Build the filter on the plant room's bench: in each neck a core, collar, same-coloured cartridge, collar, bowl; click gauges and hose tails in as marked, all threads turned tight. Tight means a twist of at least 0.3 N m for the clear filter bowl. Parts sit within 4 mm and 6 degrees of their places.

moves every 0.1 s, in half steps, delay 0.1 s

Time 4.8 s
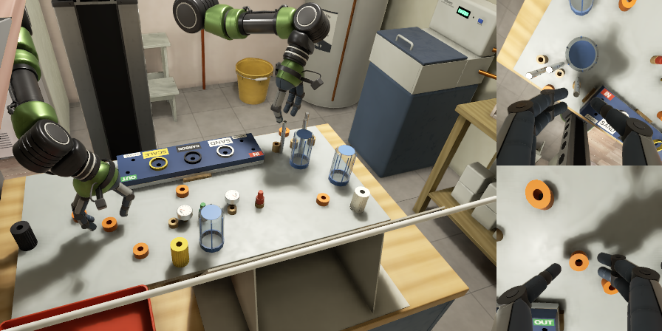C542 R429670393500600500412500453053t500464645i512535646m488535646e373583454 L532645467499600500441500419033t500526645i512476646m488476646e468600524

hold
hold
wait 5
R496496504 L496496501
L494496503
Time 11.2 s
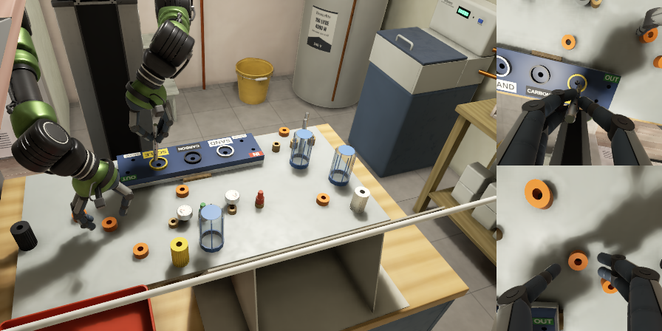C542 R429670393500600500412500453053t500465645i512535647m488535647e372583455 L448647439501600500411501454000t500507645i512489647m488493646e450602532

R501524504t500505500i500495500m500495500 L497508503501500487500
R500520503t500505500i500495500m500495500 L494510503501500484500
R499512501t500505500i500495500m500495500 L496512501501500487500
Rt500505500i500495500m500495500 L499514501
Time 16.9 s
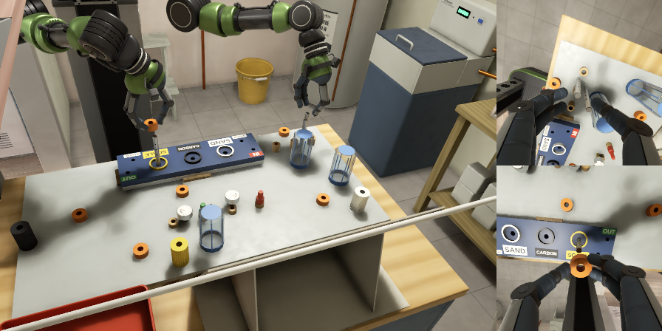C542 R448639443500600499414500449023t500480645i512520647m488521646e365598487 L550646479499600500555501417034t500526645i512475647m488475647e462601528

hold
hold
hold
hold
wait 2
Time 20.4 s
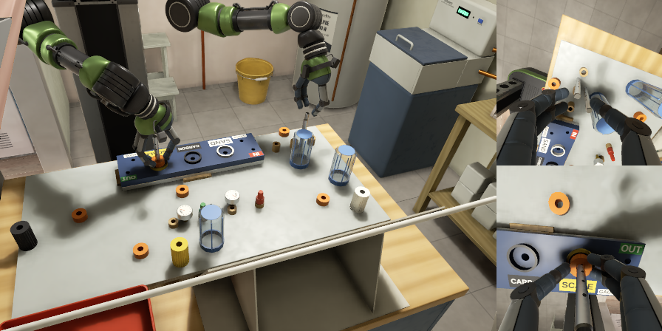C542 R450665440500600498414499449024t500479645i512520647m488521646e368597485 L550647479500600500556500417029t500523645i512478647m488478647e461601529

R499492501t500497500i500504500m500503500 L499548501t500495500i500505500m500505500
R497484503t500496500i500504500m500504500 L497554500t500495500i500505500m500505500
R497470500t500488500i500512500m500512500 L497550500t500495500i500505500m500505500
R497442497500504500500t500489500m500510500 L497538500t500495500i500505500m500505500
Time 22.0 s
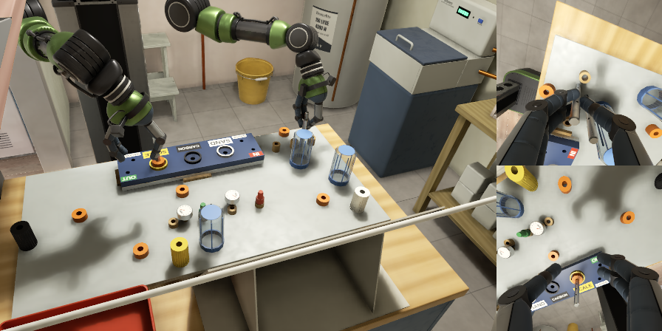C542 R446641413500600500400500503052t500465646i512534647m488534647e369595476 L550659479500600500556500417000t500508646i512492647m488492647e461602529

R491500475499516499500 L490418499500502500500
R496498487 L460416486500512500500
R496498496500504500500 L425432471500524500500
R497498500 L392460458500536500500
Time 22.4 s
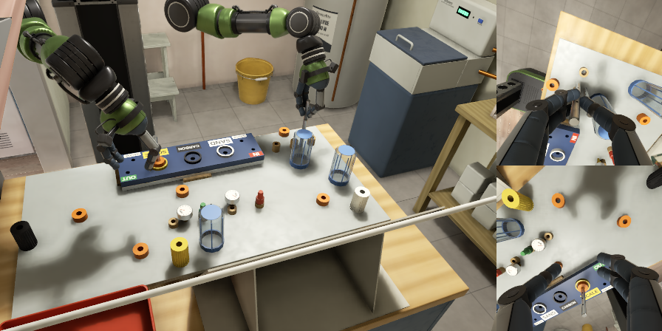C542 R445641407500600500401500515052t500465646i512534647m488534647e370594474 L548648478500600500554500416000t500508646i512493647m488492647e460602529

L377482451500542500500
L372496450500546500500
L374502448499548501500
L378504450499548501500
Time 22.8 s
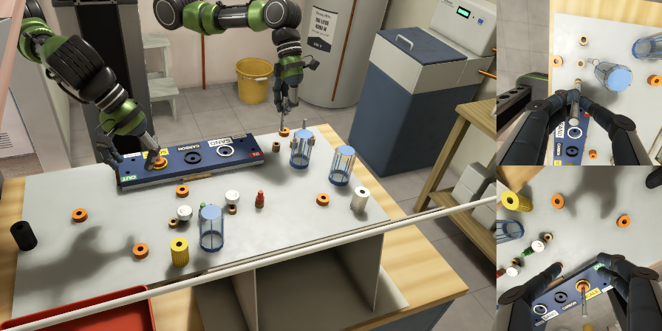C542 R444641407500600501401500516052t500465646i512534647m488534647e370594474 L529643470501600500534500406000t500508646i512493647m488492647e451602533

L382504451500548503500
L385504454500548503500
L391504457499546501500
L402506462499540501500
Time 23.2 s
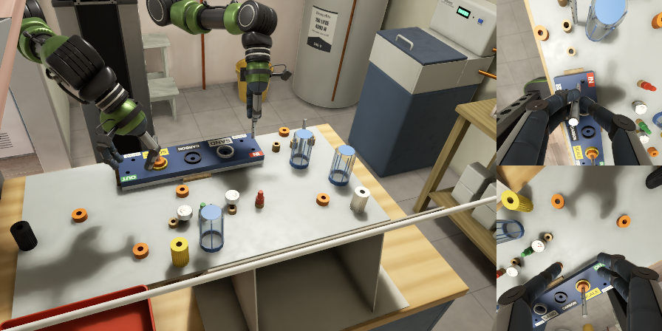C542 R444641407500600500401500516052t500465646i512534647m488534647e370594474 L509644461500600501505501400000t500508646i512493647m488492647e446602537

L419508468499534501500
L443512478499524501500
L465514487499516501500
L482510496
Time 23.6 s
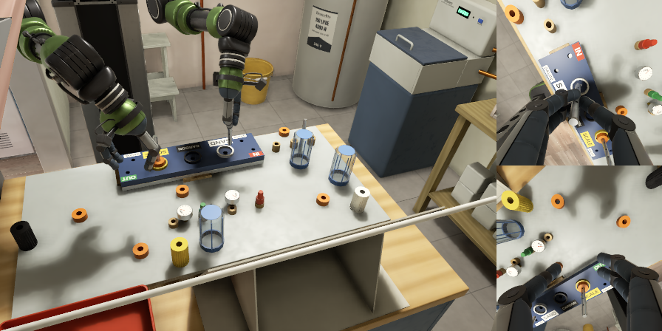C542 R444641407500600500401500516052t500465646i512534647m488534647e370594474 L494646455500600500484500401000t500508646i512493647m488492647e445602540

hold
hold
hold
hold
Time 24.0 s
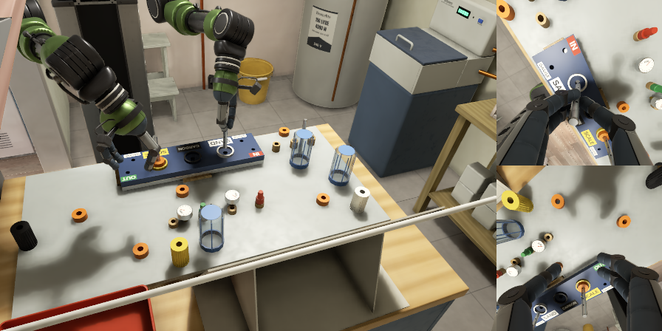C542 R444641407500600500401500516052t500465646i512534647m488534647e370594474 L492647454500600500481500402000t500508646i512493647m488492647e445602541

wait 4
L500498500
hold
hold
hold
L497504503504500499500
L496510501508500497500
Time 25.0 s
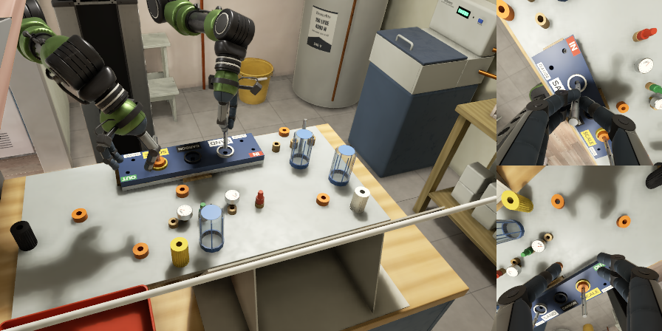C542 R444641407500600500401500516052t500465646i512534647m488534647e370594474 L492647454500600500481500402000t500508646i512493647m488492647e445602540

L496516501
L497520500
L499518501
L499518501
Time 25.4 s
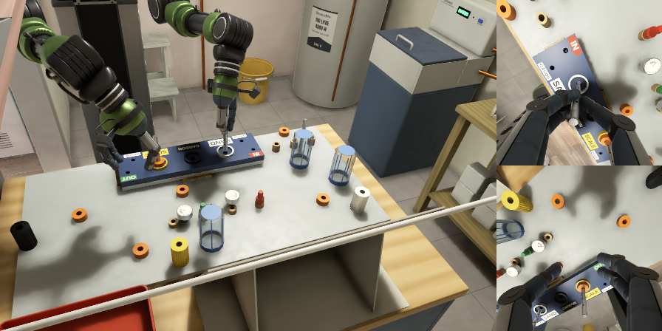C542 R444641407500600500401500516052t500465646i512534647m488534647e370594474 L492650454501600504481504402000t500508646i512493647m488492647e446602540

L497516503
L497520503
L497522503
L499524501
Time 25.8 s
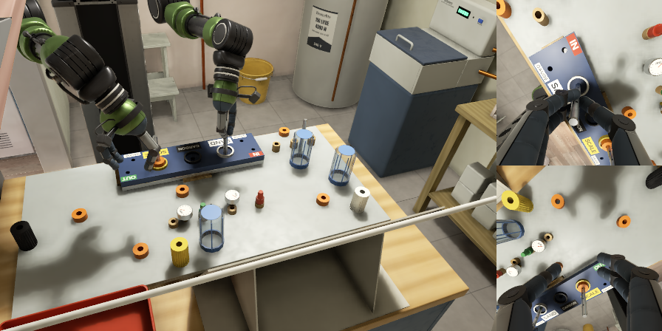C542 R444641407500600500401500516052t500465646i512534647m488534647e370594474 L492653454501600504481504402000t500508646i512493647m488492647e445602540

L499516501
L499508501
hold
hold
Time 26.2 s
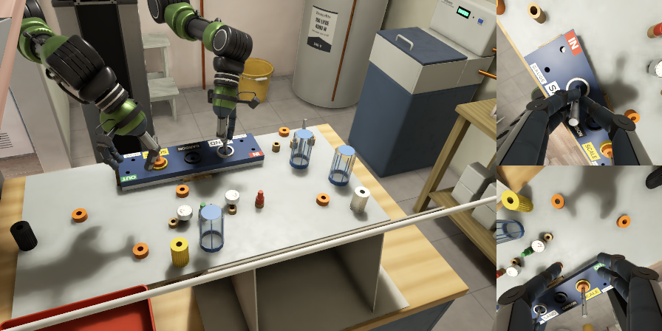C542 R444641407500600500401500516052t500465646i512534647m488534647e370594474 L492656454501600503481504402000t500508646i512493647m488492647e445602540

R506500506500496500500 L499502501t500498499i500501499m500502499
R514504511500492500500 L499506501t500506500i500493500m500494500
R530520524500482500500 L499510501t500515500i500485500m500486500
R545540534500474500500 L499512504t500517500i500483501m500484500
R562560545500466500500 L499510504i500486500m500487500
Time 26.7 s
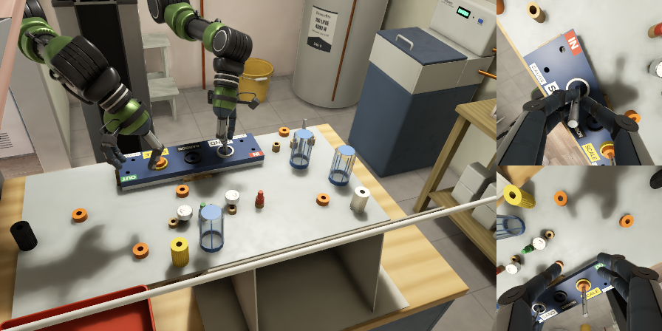C542 R447642408500600500401500511052t500465646i512534647m488534647e371593474 L492657454501600504481504402009t500514646i512488646m488487647e445602540

R572574552499460501500 L500504506i500493500m500493500
R575582555499460499500 L499490504
R568586550499462499500 L499472504
R555580541499470499500 L499442501
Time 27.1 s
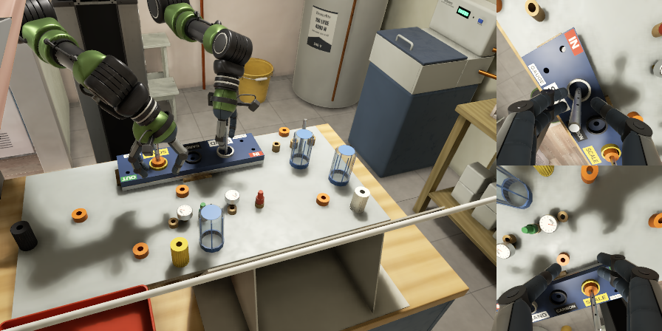C542 R459654416499600500401499489052t500465646i512534647m488534647e378590472 L492658454501600504481504402034t500526646i512475647m488475647e445602540

R538570529500478500500 L504418501
R521554518500486500500 L538420501500492500500
R509536511 L576436505500486500500
R501520504 L612462506499480501500
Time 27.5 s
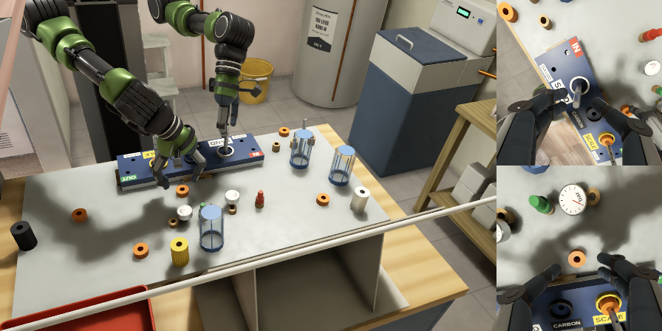C542 R467667422499600500403499474052t500465646i512534647m488534647e386585469 L494647454501600503482503402034t500526645i512475647m488475647e446602539

L629480506499480501500
L636490508497482500500
L636494508499484499500
L634494509499486499500
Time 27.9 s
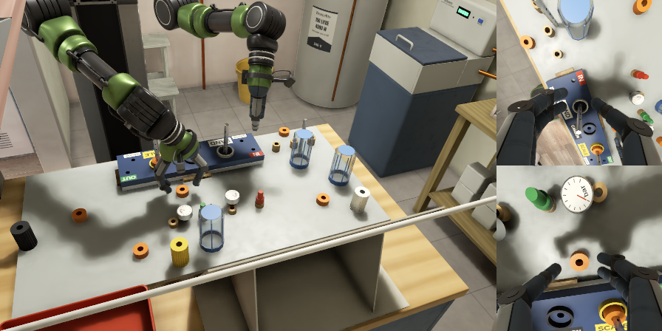C542 R467670422499600500404499473052t500465646i512534647m488534647e387584468 L515642455499600502493502400034t500526645i512475647m488475647e454602530

L630494508499488499500
L616492508497490497500
L598494506497492497500
L569494507
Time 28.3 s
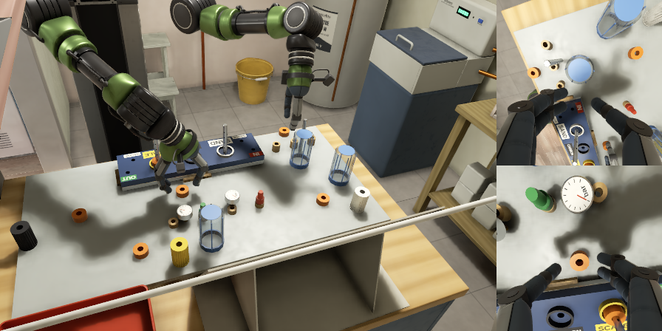C542 R467670422499600500404499473052t500465646i512534647m488534647e387584469 L540642457499600501501501400034t500526645i512475647m488475647e470599521

L544496504499496499500
L520496503
hold
hold
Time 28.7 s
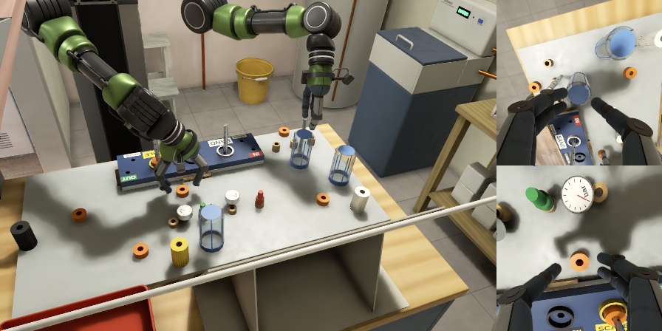C542 R467670422499600500404499473052t500465646i512534647m488534647e387584469 L548641457500600500503500400034t500526645i512475647m488475647e474598519

L499498501
hold
hold
hold
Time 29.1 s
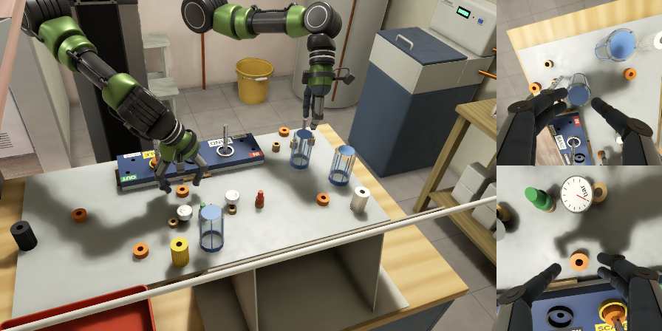C542 R467670422499600500404499473052t500465646i512534647m488534647e387584469 L548641457500600500504500400034t500526645i512475647m488475647e474598519

hold
R496498501 L494496500 B500501500
R493498501 L492496500 B500502500
R492498500 L492498500 B500503500
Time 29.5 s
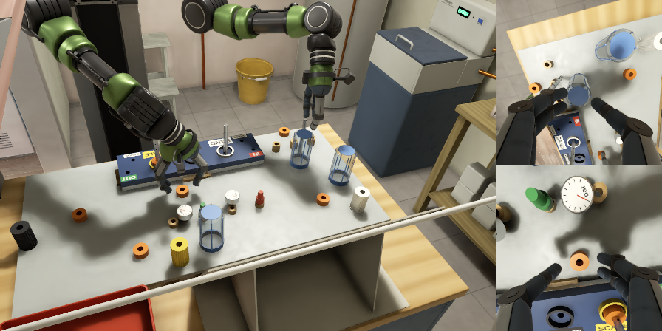C542 R467670422499600500404499473052t500465646i512534647m488534647e387584469 L548641457500600500504500400034t500526645i512475647m488475647e474598519

R490498499 L490498499 B500503500
R487498499 L487498499 B500504500
R486498497 L484498499 B500506500
R483498497 L483498497 B499507500
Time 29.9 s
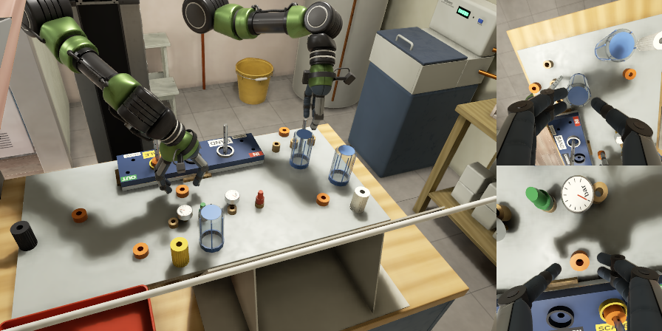C542 R467670422499600500404499473052t500465646i512534647m488534647e387585469 L548641457500600500504500400034t500526645i512475647m488475647e475598520

R482498496 L482498496 B499507500
R480498497 L480498497 B500508500
R476498496 L476498496 B500509500
R475498494 L476498493 B500509500
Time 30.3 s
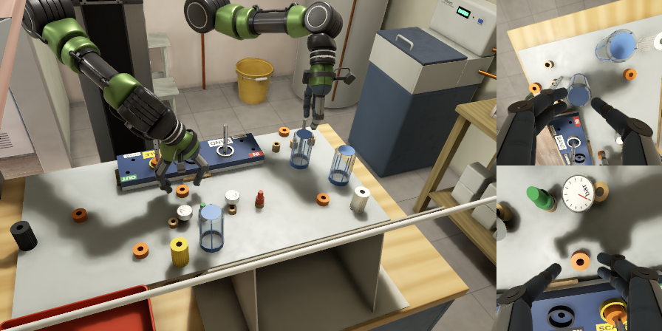C542 R468670422499600500404499473052t500465646i512534647m488534647e389587471 L549641458500600500504500400034t500526645i512475647m488475647e476599522

R473498493 L474498492 B500510500
R473498493 L472498495 B500511499
R470498493 L470498493 B499512499
R470498493 L470498493 B499512500
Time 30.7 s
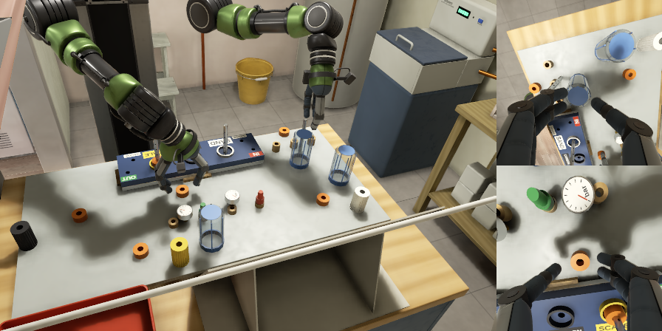C542 R467670422499600500404499473052t500465646i512534647m488534647e389588473 L549641457500600500503500400034t500526645i512475647m488475647e477599523

R467498493 L467498493 B499513500
R466498492 L465498493 B500514500
R465498490 L462498490 B500515500
R463498489 L463498489 B499515500
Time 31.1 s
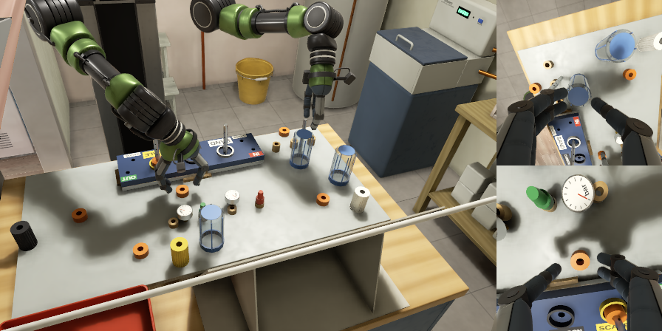C542 R468670422499600500404499473052t500465646i512534647m488534647e391590476 L549641457500600500503500400034t500526645i512475647m488475647e480600526

R462500490 L463500489 B499515500
R459498490 L462498490 B499516500
R459498490 L459496490 B500516500
R459500490 L458498489 B500516499
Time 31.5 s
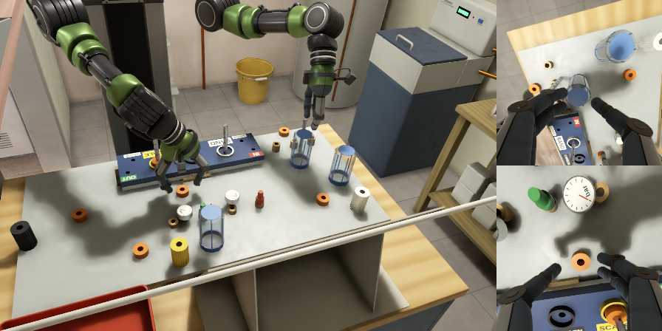C542 R468670422499600500404499473052t500465646i512534647m488534647e394592480 L549641457500600500503500400034t500526645i512475647m488475647e483601530

R458500489 L458498489 B500517499
R459498488 L458500489 B499517500
R458498489 L458498489 B499517500
R458498489 L456498490 B499517500
